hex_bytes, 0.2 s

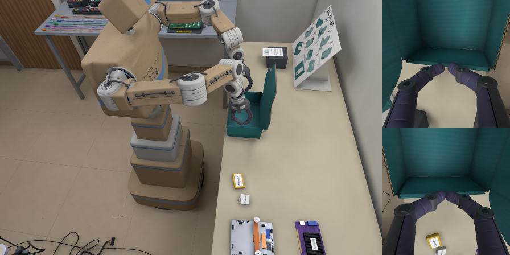R 161 922 753, 22 97 -7, 97 -23 -13, 0, tips 0 -9 145, 0 7 144. L 194 918 972, 25 97 0, -96 24 15, 4, tips 0 10 146, 0 -10 147. Base. Camera 1822, -7 78 63, 100 9 0

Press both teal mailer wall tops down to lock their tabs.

800800800800800800FFF8008008008007FC8077FE8027F7800800800F8A800800800800800800800800800
